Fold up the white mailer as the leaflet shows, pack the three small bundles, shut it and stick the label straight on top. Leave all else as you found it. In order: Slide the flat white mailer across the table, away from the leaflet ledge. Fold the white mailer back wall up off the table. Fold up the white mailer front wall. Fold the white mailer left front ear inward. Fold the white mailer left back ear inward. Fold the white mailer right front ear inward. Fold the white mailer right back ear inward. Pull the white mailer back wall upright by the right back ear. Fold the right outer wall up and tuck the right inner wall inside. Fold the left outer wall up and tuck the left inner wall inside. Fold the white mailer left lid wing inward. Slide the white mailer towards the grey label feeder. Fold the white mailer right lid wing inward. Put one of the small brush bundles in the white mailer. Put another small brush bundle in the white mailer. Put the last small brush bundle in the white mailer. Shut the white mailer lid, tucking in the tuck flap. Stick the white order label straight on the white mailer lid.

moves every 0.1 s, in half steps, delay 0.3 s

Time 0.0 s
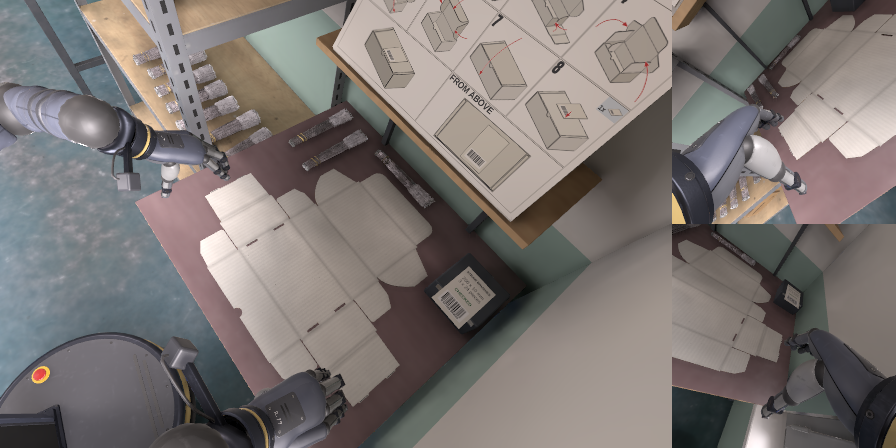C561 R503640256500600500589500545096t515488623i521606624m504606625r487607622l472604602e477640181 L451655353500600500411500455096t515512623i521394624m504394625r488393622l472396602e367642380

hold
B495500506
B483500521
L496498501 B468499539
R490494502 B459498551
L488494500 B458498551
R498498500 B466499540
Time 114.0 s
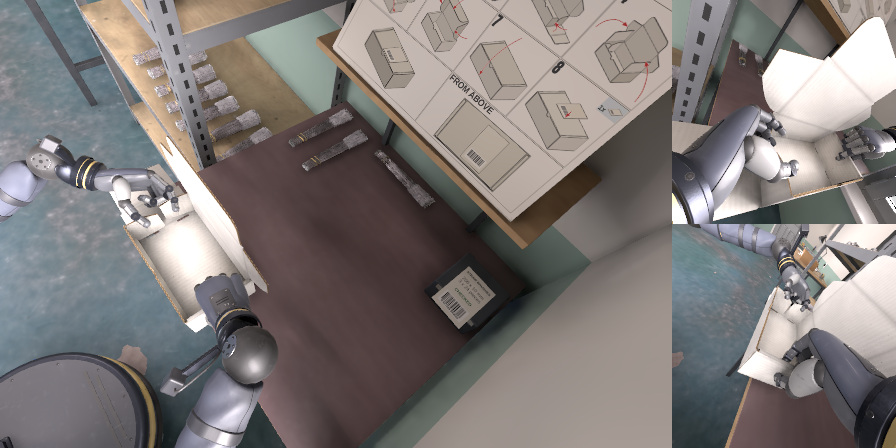C561 R466671297491599513448485584002t515535623i515562624m507544566r490542559l478541553e455642201 L433667341562529427425494434029t515484624i515423625m506457575r490459566l479461560e323677316

R502532502477500483500t506529486i505474489 Li497497499m501499500
R506538499t507532484r500500499 Li497498499
R507540495t505533485i505473488 L502518500498500502500
R509540494t505534484i505473487m500501499l500500499 Lt496502500
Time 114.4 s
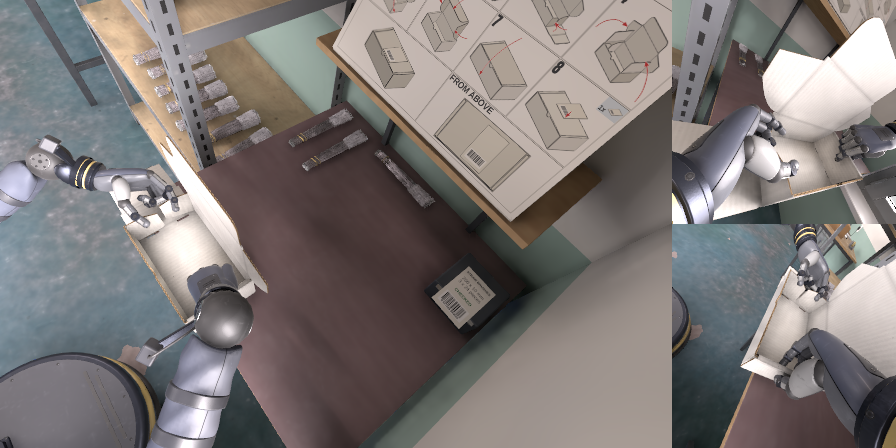C561 R466672297508599492448511585004t514532624i516559623m507544565r490542558l479541552e457636208 L433667341562529427425494435029t515484624i515422625m506457574r490459566l479461560e323677316

Rt505535483i505472486 Lt496502500
Rt505536483i505471486r500501499l500501499 Li498499500
Rt506537482i505470485m500500499
R509542493 Lm499501500
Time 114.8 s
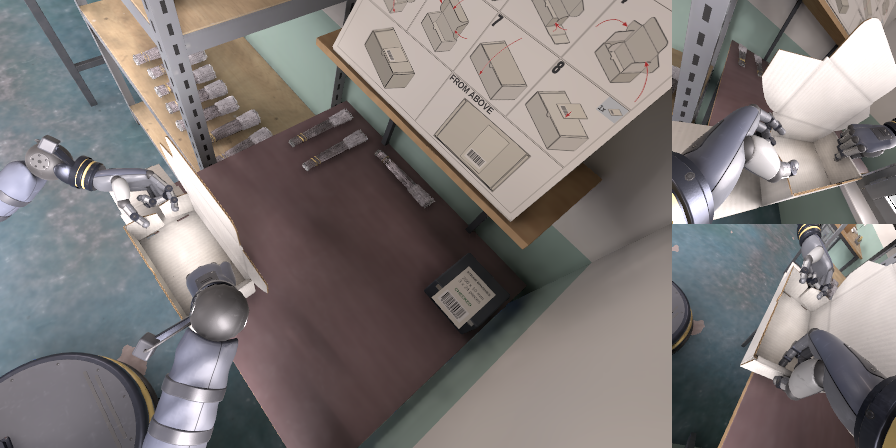C561 R466672298509599492448511585005t514532624i517559623m507545564r490542557l478541552e457636209 L433667341562529427424495435029t515483624i514421625m507456574r490459566l479461560e323677316

R509546493
R509548493 Li499500500
Lt496503500
hold
R509548493 Lm500500499
Li498501500
R511536492499502504500
R515518490508500513500 Lm501500500
R515510490517500520500 Lt495503499
R513506492522500521500
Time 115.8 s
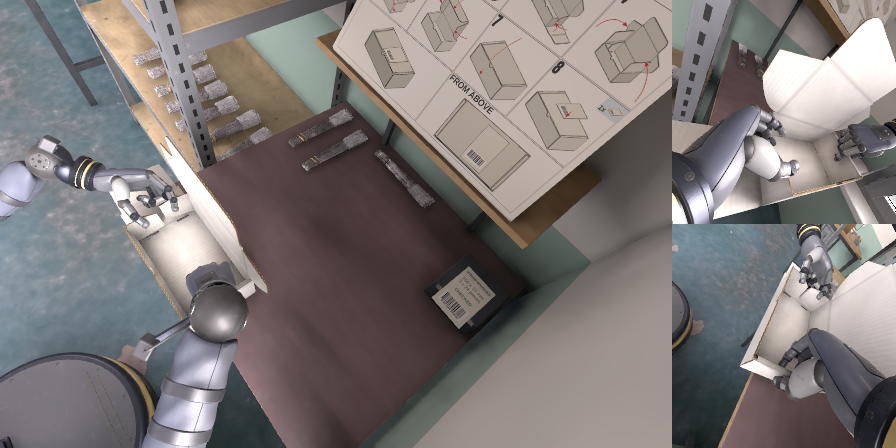C561 R465672298509599493448511585005t514532624i517558623m507545563r490543556l478542551e457636209 L433667341562529427425495435029t515484625i515421625m506456574r490459566l479461560e323677316

R511506494523500521500t505533483r500500499
R511506494523500521500t505532484i506466482 Lm500500501
R509504494523500521500
R509504494526500522500t506530485i507465480
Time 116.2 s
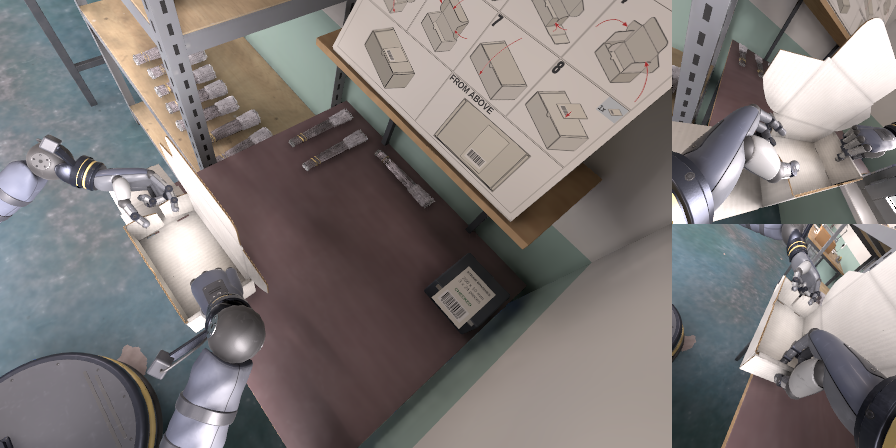C561 R466672297497600505447494585002t514535623i516561624m507545563r490543556l478542551e456639204 L433667342562529427425495435030t515485624i515423626m507457574r490459566l479461560e323677316

R507504495526502522500 Li498498499
R508502497525502520500t506528487i507464480 Lt495501500m499500501
R506502497523500519500
R504504499523500517500e489516496 Lt495500500i498497500
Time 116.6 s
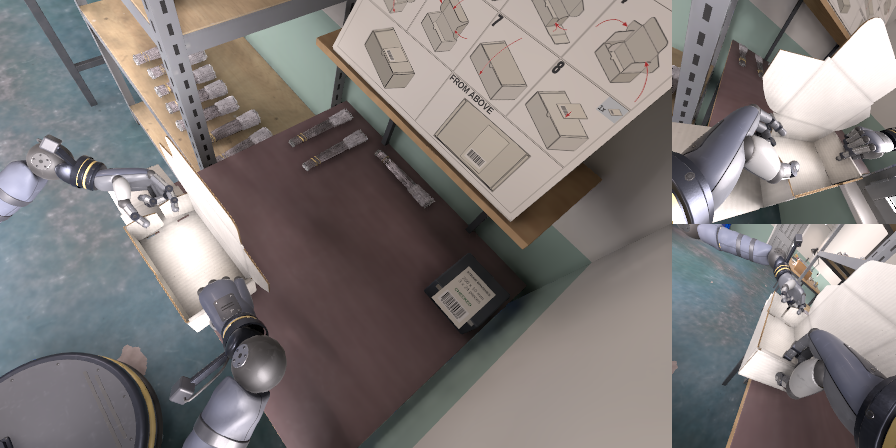C561 R467672296480595525451468581001t513538622i516562625m507545563r490543556l478542551e452646199 L433667342562529427425494434030t515485624i515424626m507457574r490459566l479461560e323677316

R504504499523500519500 Li498496500
R504502499523500519500i506469483 Lm500499500
R504500499519500515500 Lt495500500i498496500
R502500500514500512500
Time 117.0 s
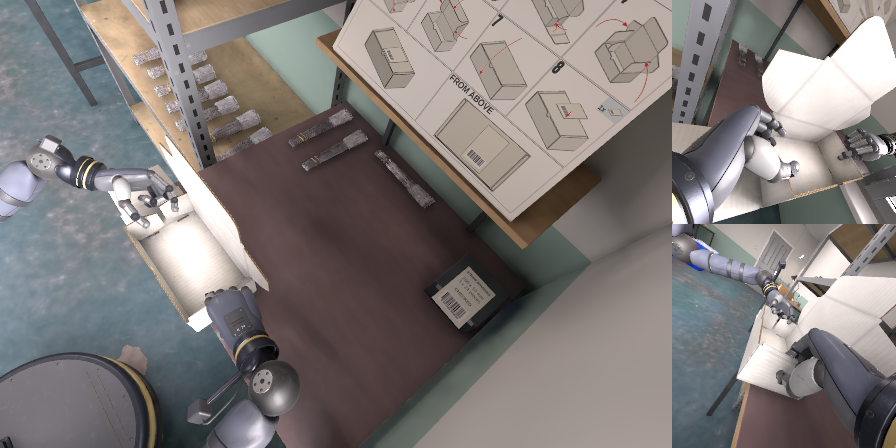C561 R468672296470587539456451575000t514540621i516558624m507545563r490543556l478542551e450649198 L433667341562529427425494435029t515485624i515424625m506457575r490459566l479461560e323677316

R502502500511500508500
hold
hold
R500500502493500497500 Lt495500499i498496500m501500500
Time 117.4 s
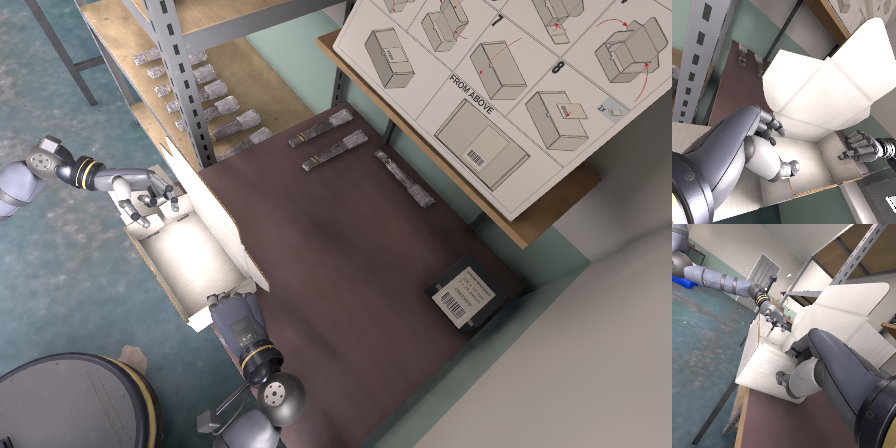C561 R468672296462579548461439569000t513538622i517560624m507545563r490543556l478542551e448652199 L433667341562529427425494435030t515484625i515423625m506456574r490459566l479461560e323677316

R499498504482500487500 Li497496500
R499498504479498483500
R497500507479498481500t506526488i506468481
R497500507477500479500
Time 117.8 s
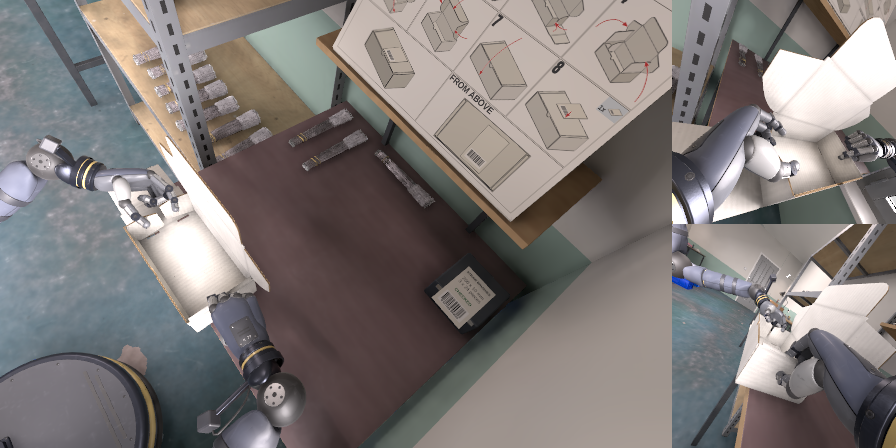C561 R468672296466583544458445572000t513539622i517559624m507545563r490543556l478542551e450650198 L433667341562529427425494434030t515484624i515422625m506456574r490459566l479461560e323677316

R497502507475500480500
R497502507473500480500
R497504507473500480500 Lm499501500
R497504507472500478500t506528486i506472483
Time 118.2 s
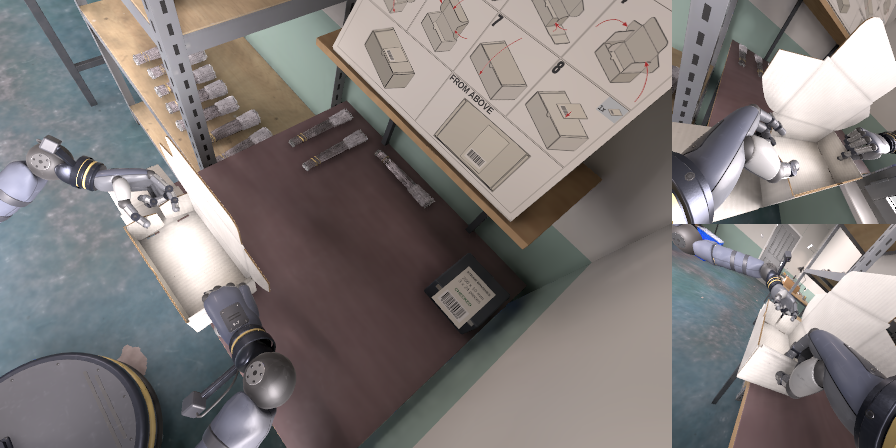C561 R467672296478593529452463579000t514538622i517557623m507545563r490543556l478542551e452646199 L433667341562529427425495434029t515484624i515422626m507456574r490459566l479461560e323677316

R497506505472500478500 Lt494501500
R497510505472500478500
R499518504473500480500t506529485i505474485 Lt494500500
R500524502480500487500
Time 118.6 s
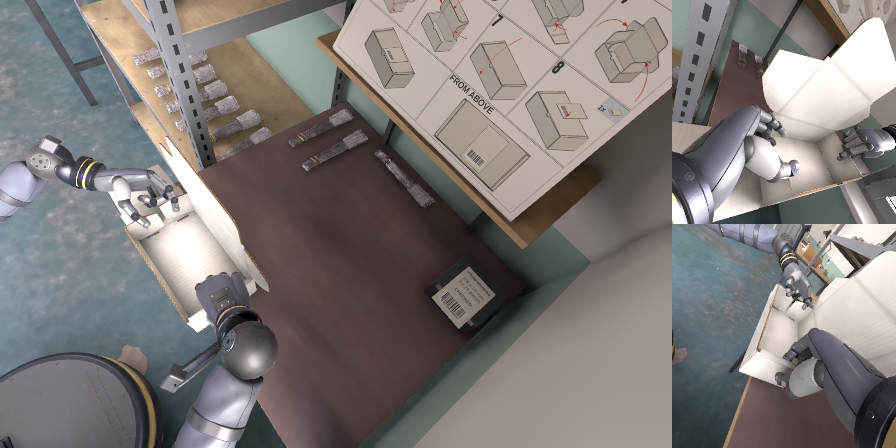C561 R467672297493599509448489585000t514537623i517555622m507545563r490543556l478542551e455640203 L433667341562529427425495435029t515484624i515422626m506457574r490459566l479461560e323677316

R502528500489500492500 Li498497499
R502528500
Rt505532484i504477488 Lt494502499i498498499
Lm501500500
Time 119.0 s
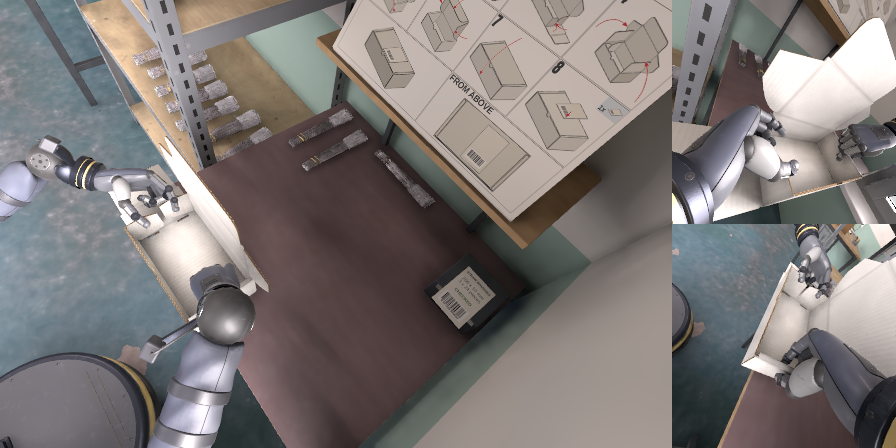C561 R467672297508599491448512585000t514536623i518553621m507545563r490543556l478542551e457635209 L433667341562529427425495435028t515483625i515422626m506457574r490459566l479461560e323677316

hold
R504524497499498504500t504525490i503482492 Li498497500m500499500
R507514495510498513500t501509497i501494498e501508482 Lt495503500
R511502494519498519500t500499500i500501500
R511500494514498514500t500498500i500502500
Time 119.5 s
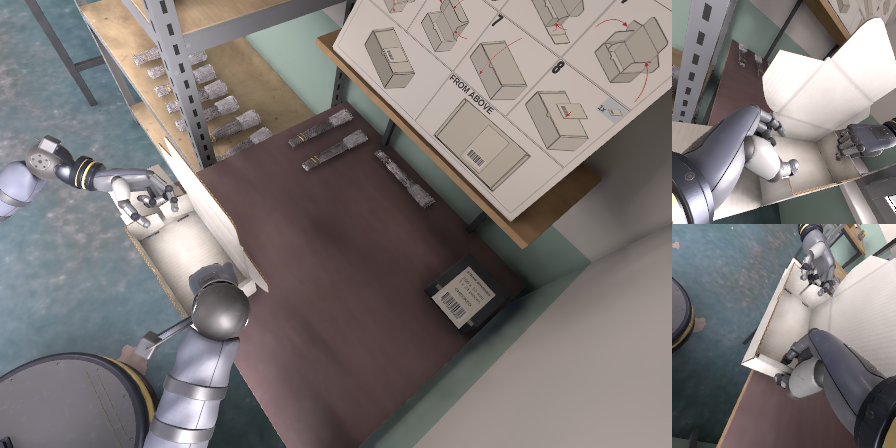C561 R467672297510599490449513585000t514536623i517553621m507545563r490543556l478542551e457635209 L433667341562529427425495435028t515482624i515423625m506457574r490459566l479461560e323677316

R508502499t500496500i500501500 Li498497501m500500501
R504502501502500502500t500496500i500500499 Li498496501
R502498502t500494500i500502500m500500501r500500501
R500478498t501493501i499509502m500499505r500499502l500500503 Lm500500501
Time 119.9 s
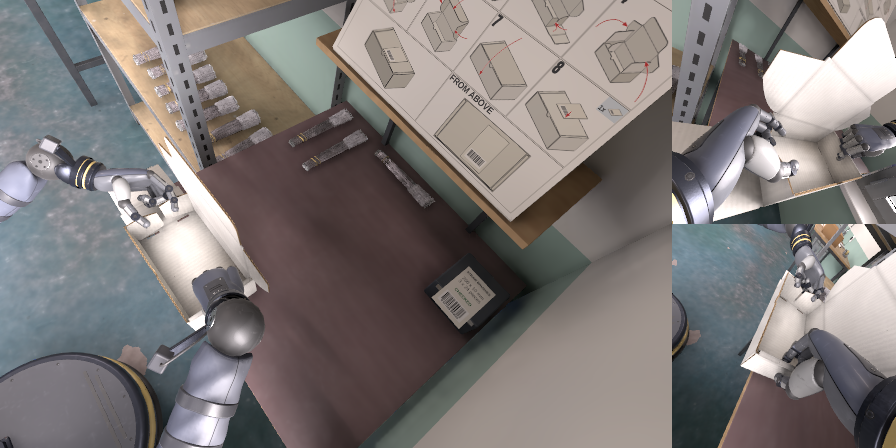C561 R467672296501600500446501584002t514534623i517558622m507545563r490543556l478542551e457637206 L433667341562529427425494434029t515484624i515423625m506456574r490459566l479461560e323677316

R495456497t501492501i499515503m500498507r500498506l501498505
R493446497t501494501i499512502m500499507r500499504l500499503 Li498497499
R488450504t500494501i499508501m499500506l501498504
R474472530498500498500t500495501i499502501r500500502l500499504 Li498497499m500499501
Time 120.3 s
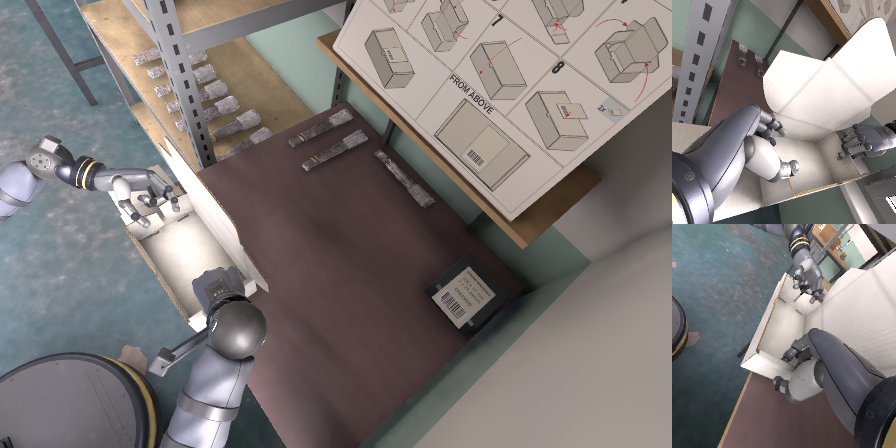C561 R467668296501600501447500585012t514527623i516564623m507544566r490542558l478542553e458635205 L433667341562529427425494434029t515484624i515422626m506457574r490459566l479461560e323677316

R459504559495498495500t500495500i499503500l501499503
R457540572496494490500t501492500i500507500m500500501r500500502l500500502
R466570564502492489500t500497500i500502500r500500502
R475580548507494493500t500492500i500507500r500500502
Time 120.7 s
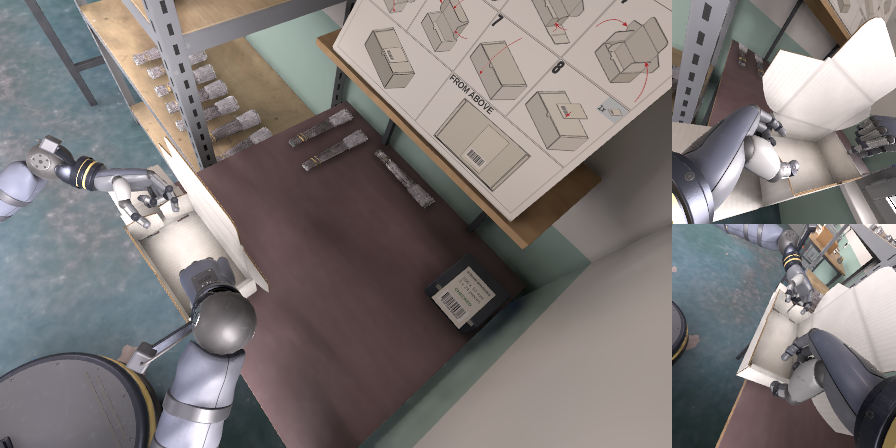C561 R464660298501600500447501585023t515521624i515574625m506543573r490541561l479539557e459633207 L433667341562529427425494434029t515484624i515423625m506457575r490459566l479461560e323677316

R485576533510498496500
R493564517i500505500r500499501 Lm501500500
R497550509r500499501 L500514500
R501538504r500499501 L500498502
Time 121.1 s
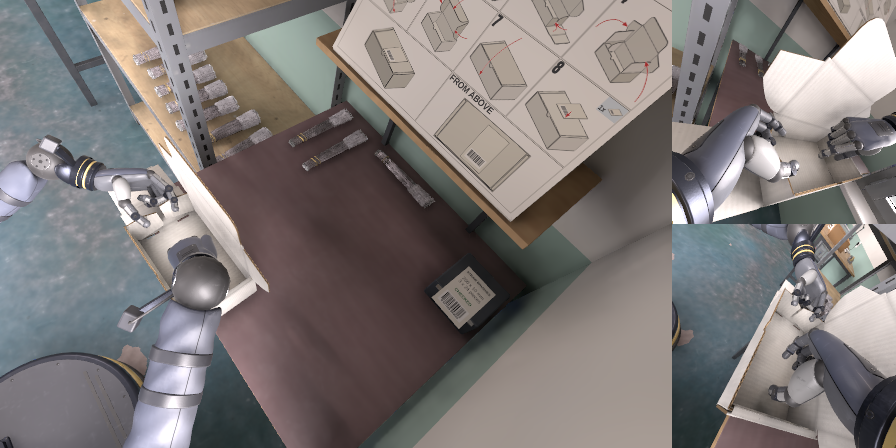C561 R456672311508600501443504582032t515514624i515579625m506543574r490541564l478539559e454637217 L433667341562529427425494434029t515484624i515423625m506456575r490459566l479461560e323677316

R502530500 L497482505
R504530497 L485472508508500497500m499501499
R504530497496500499500i500504501 L472470513519500491500t502503500i501498500
L464488514526500488500t504502500i502499500
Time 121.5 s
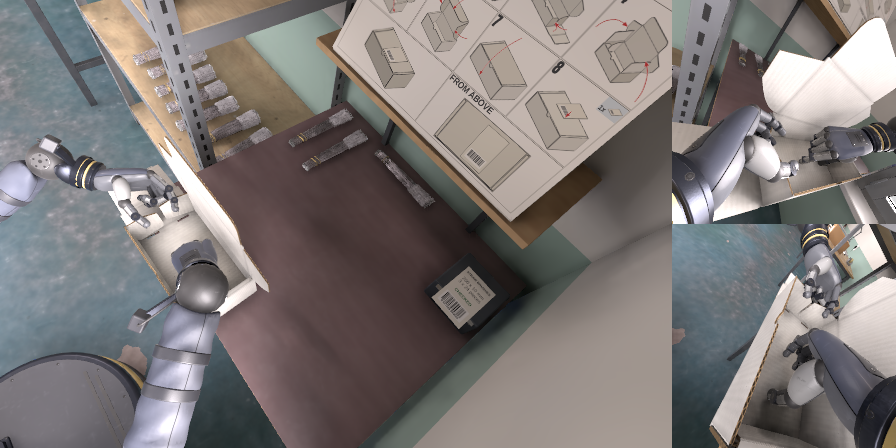C561 R455681314508600505443501582038t515509624i515582625m506543574r490540565l478539559e451642218 L433667341561529427425494435030t513484624i514422625m507456575r490459566l479461560e323677317

Ri500505501 L461506512530498487500t504503500i501498500
Ri500506500 L463514512532498485500i501499500
Ri500507500 L465516512534500485500
L469518511534500486500
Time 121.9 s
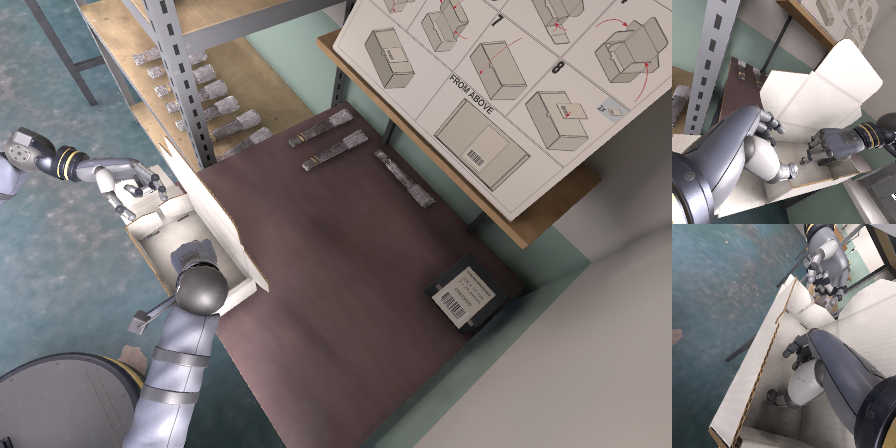C561 R454681314508599506443500582038t515509624i515581625m506543574r490540566l478539559e451642217 L427661343563535431425506434034t513487624i514418625m506457574r490459566l479461560e318677318

Ri500507501 L473520510534498486500t500504500i500497500
Ri500508501 L475522510532498485500
L475522510532500485500
Ri499509500 L475524510534500485500
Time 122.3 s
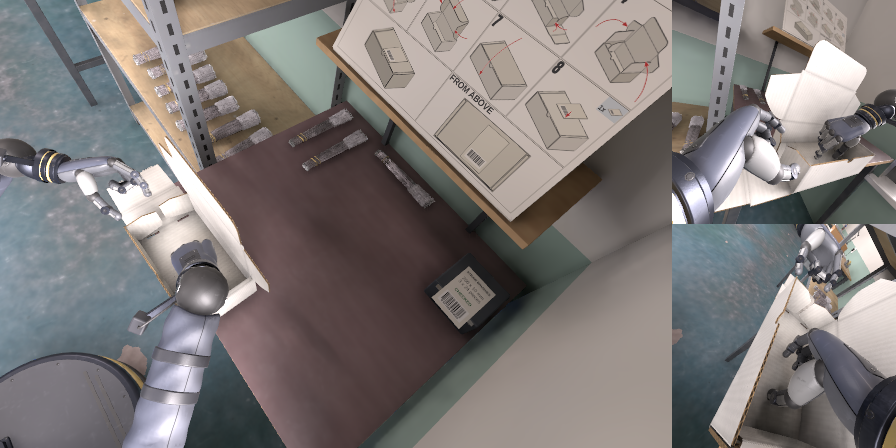C561 R454681314508599506443500582038t515509624i515582625m506543574r490540566l478539559e451642217 L418665346569545443428534440036t515488624i515417625m506457574r490459566l479461560e308679312

L476524512534498485500t501503500i500497500
Ri499510500 L478526512534498486500t501504500i500496500
L477526510534500486500t500503500
Ri500511500 L477528510532500487500
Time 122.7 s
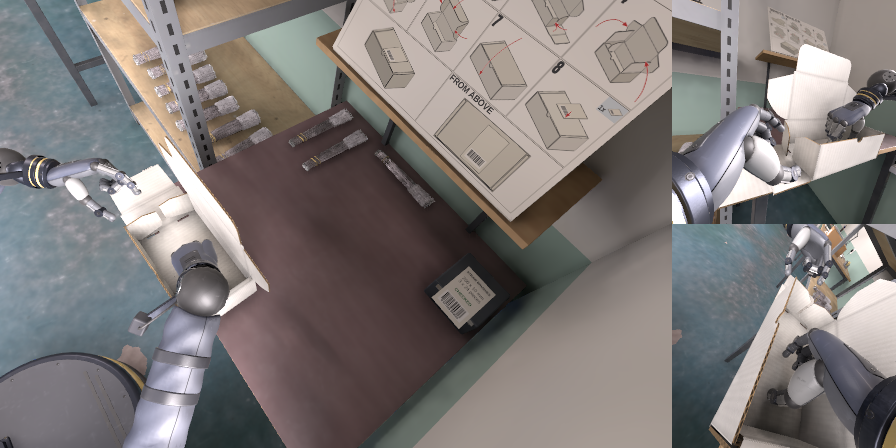C561 R455681314508599507443499582038t515510624i515582626m506543574r490540566l478539559e451642217 L412669348575549456434557451041t515492624i515415625m506457574r490459566l479461560e303680306

Ri500511499 L478526512534498485500t500503500i500497500
L476528512534498485500t500504500i500496500e493502481
Ri500512499 L476530512534500486500t500503500i500497500e490500487
Rt500498501 L476532512534500486500t500503500i500497500e493500491
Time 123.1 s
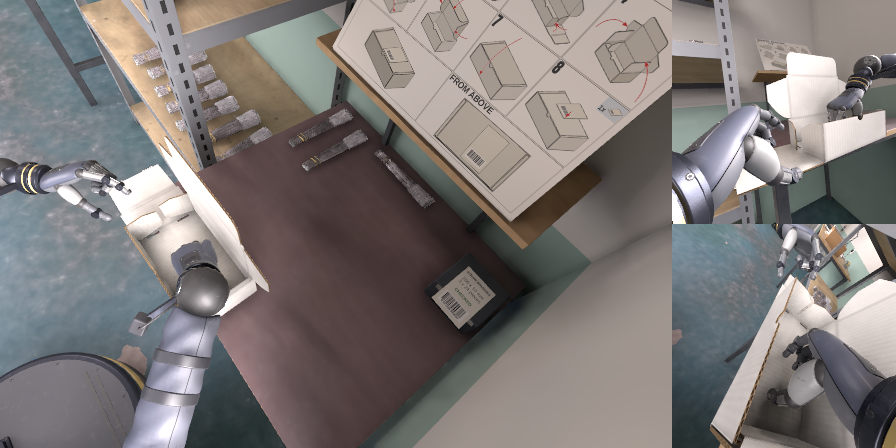C561 R455681314508599507443499582038t515510624i515582626m506543574r490540566l478539559e451642217 L406674350581550470442574467046t515495624i515411625m506457574r490459566l479461560e303682300

L476534512534498485500t500503500i500497500e489500496
L474536514534498485500t500504500i500497500e493500497
Rt500506500i500494501 L474536514534498486500i500497500e498500500
Rt501520498i501479499m500500498r500501498l501500498 L476538514534498486500t500503500i500497500e506500501
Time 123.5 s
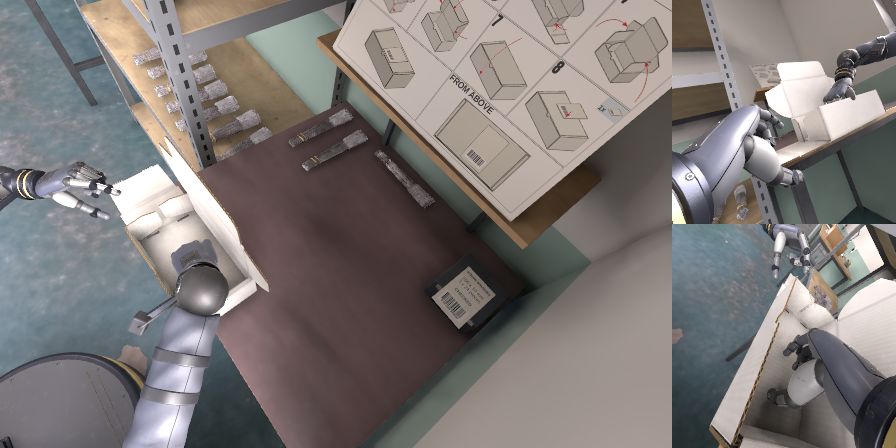C561 R455681314508599506443500582040t515510624i515586625m506543574r490540566l478539559e451642217 L401679352586547482450585485052t515499624i515407625m506457574r490459566l479461560e301682298

Rt502534493i503464495m500500497r500500497 L474544516534498486500t500503500i500497500e511500504
Rt504542490i505456491m500500497r500500497l501500497 L476550518534498486500t500504500i500496500e510500515
Rt503524494i504469493m500500497r500500497 L478550518532498487500e511500520
Rt498471505i499519502m500500502r500500502l500500502 L484538515525500490500
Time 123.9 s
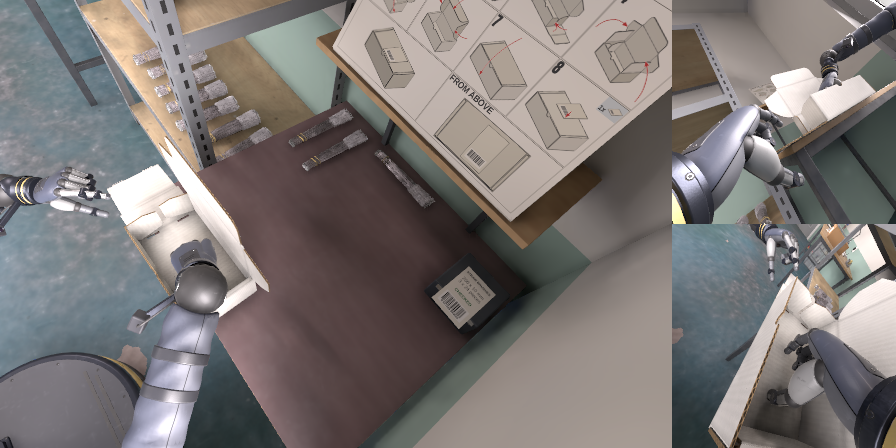C561 R454681314509599506443500582036t514513624i514586625m506544573r490541565l479539558e451642218 L394687355592539497462592510059t515504624i515402625m506457574r490459566l479461560e301682297

R508520487i497536506m500499503 L493524507515500494500
Rt498463505i498541504l500500502 L500514502
R503528495t499470501i498536500m500500502r500500502l500500501 L502508502
Rt500479499i499533498 L503504504500500502500
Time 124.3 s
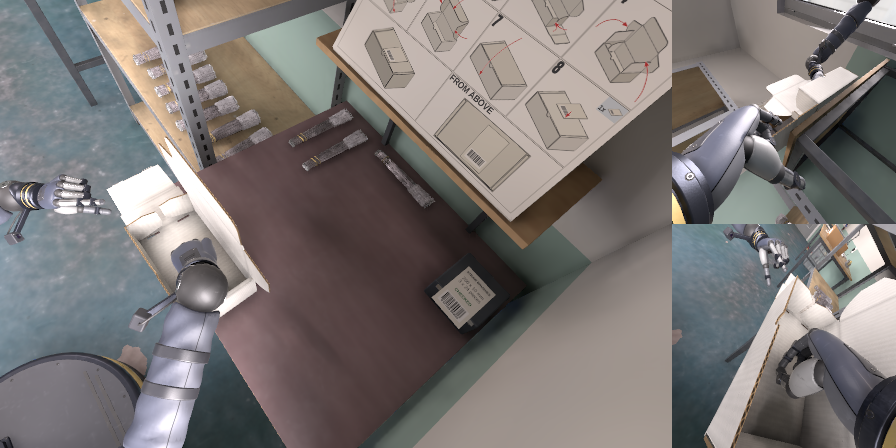C561 R454682315508600506443500582000t517541619i517556620m506543570r490540562l479539557e451643218 L390695359595530504470591528064t515507624i515398625m506457574r490459566l479461560e303682300

Rt500492500i500527497m500501501
Rt502502500i501509498 L501504506
Rt502507501i500486502 L517516516
Rt502509501i500480503 L535528531
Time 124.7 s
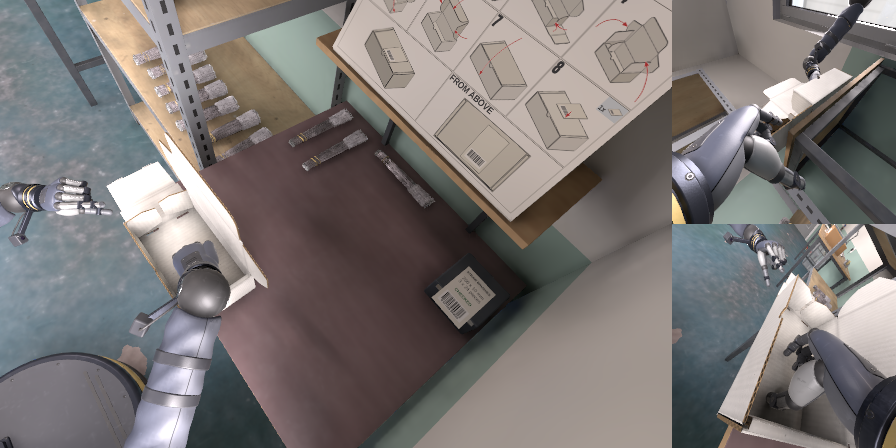C561 R455681313508599506443499582050t515502624i514592625m506543574r490540566l479539559e451642217 L389697359596529506471590531064t515507624i515399625m506457574r490459566l479461560e304681301

Rt503510501i501477503 L540520538498502502500
Rt502512500i501476502 L536498535499504504500t500497500i500502500
Rt502515501i502475502 L525472520497508505500t500496501i500502501
Rt502515500i502476501 L515456506497514507500t500489502i500509502m500500498r500500498l500500498
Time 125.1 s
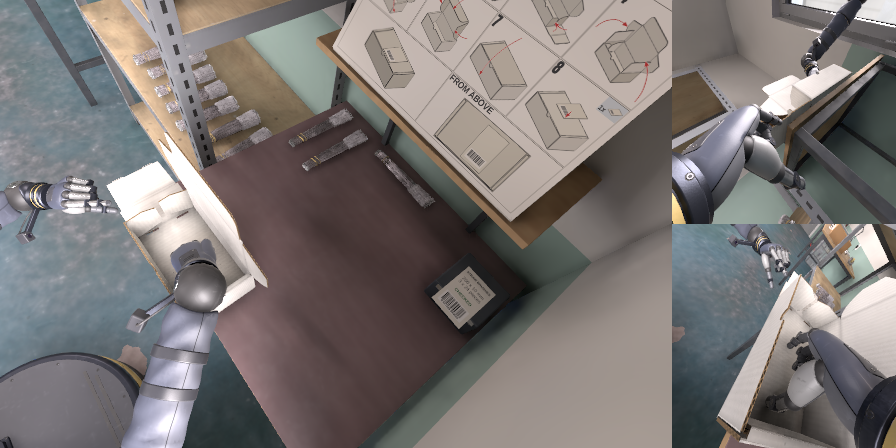C561 R454682314509599504443502582057t514500624i514601623m506543574r490540566l479539559e451642218 L392700362596529506471590531064t515507624i515399625m506457574r490459566l479461560e308681305

Rt502514500i503478500 L508448501497516509500t501481502i501518503m500500497r500500497l500500497
Rt502513500i503480500 L507448503495514507500t501476500i501523502m500500497l501500497
Rt502512500i503482499 L504466501495510505500i501517501m500500497r500500497l501499497
Lt499517498i499483497m500500502r500500502l500500502
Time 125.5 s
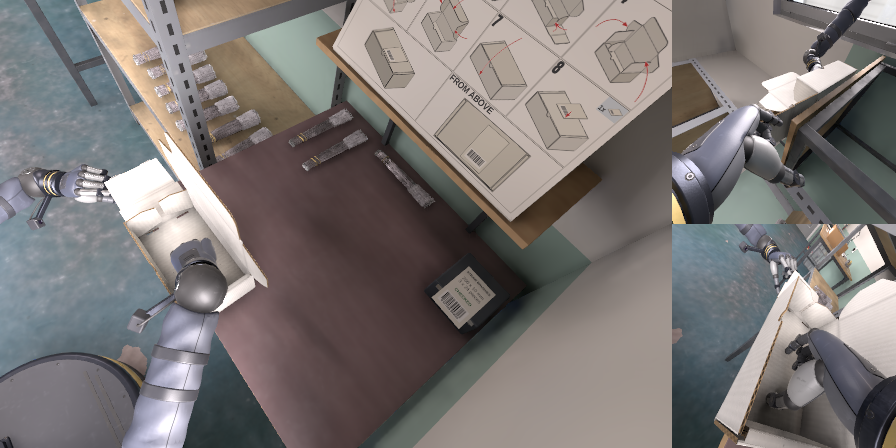C561 R454681315508599506443500582045t515506624i513588625m506543574r490540566l479539559e451642218 L398693366594533497470590532053t515500626i515406627m506457573r490459565l479461559e311679313

Ri503487499 Lt499523499i499474496m500500502r500500502l500500502
L504502501i499473494m500500504l500501503
Rt501504500i502494500 Li500484495r500500502
Rt501502500i502495500 Ll500500501
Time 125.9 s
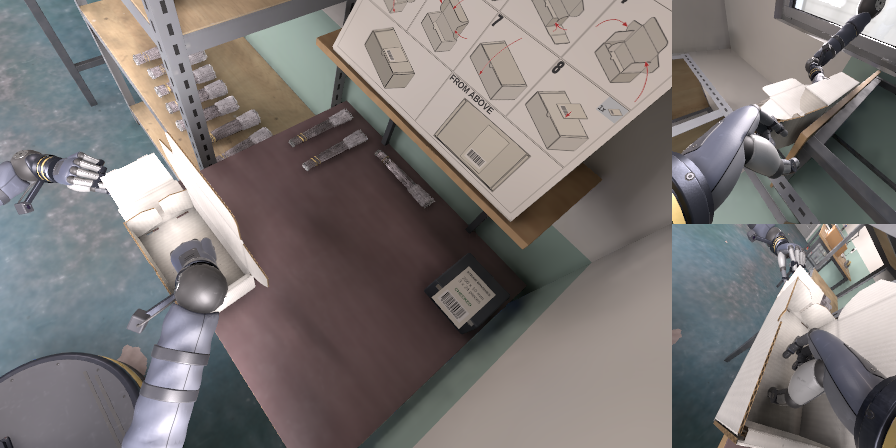C561 R454681315508599506443500582032t515513624i515578625m506543574r490540566l479539559e451642218 L398687366593536491469590531041t515492626i515414628m506457572r490460564l479461557e310678315

Rt500501500i501497500
Rt500500501i501498501 L503500504i500498500
Rt499499501i501499501 Li499500500
Rt499498501i501501501 Li499502501
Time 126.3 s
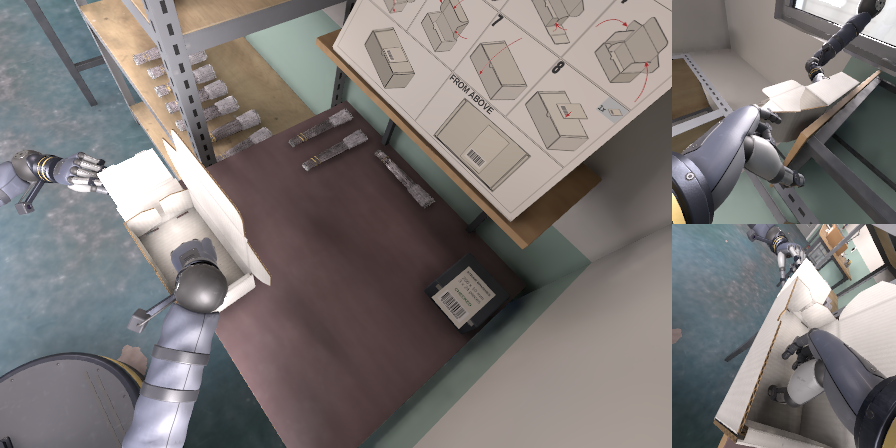C561 R454681315509599506443500582031t516514624i516577625m506543574r490540566l479539559e451642218 L398687366593535491469590531063t515504625i515395623m506457574r490460566l479461559e310678315

Rt499496500i501502501 L504502501500500500500i500503501
Rt499495500i501504501 Li500503501
Rt499494500i501505501 Li500503501
Rt499493500i501507501 Li500503501
